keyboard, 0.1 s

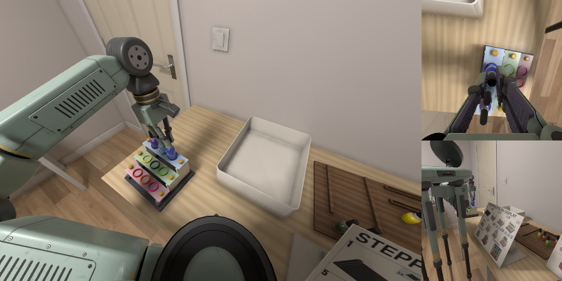R -144 338 320, 11 99 -5, -44 0 -90, 15. Base. Camera 1348, 0 73 69, 100 0 0

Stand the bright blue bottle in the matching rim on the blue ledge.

> f3 x15
